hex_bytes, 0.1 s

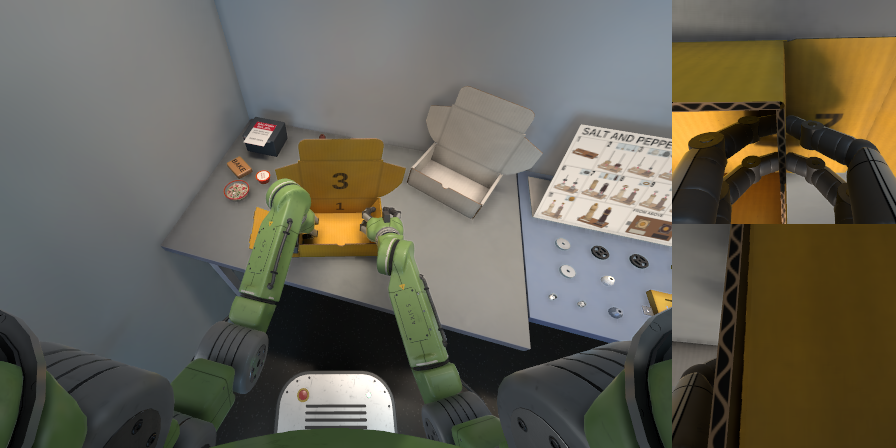R 123 682 474, -1 57 82, -100 0 -2, 23, tips 19 -16 146, 18 22 146, -18 14 146, -18 -21 146. L -102 717 445, 0 95 30, -100 -1 3, 0, tips 18 6 142, 18 -8 142, -18 -7 140, -18 7 140. Base. Head 0 57. Camera 736, 0 84 55, 100 0 0

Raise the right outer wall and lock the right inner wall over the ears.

800800800800800800FFF80085A7C780078D7BC8007927AC80087A7AE800800800800800800FFF800800800800800800800800800800800800800800800800800
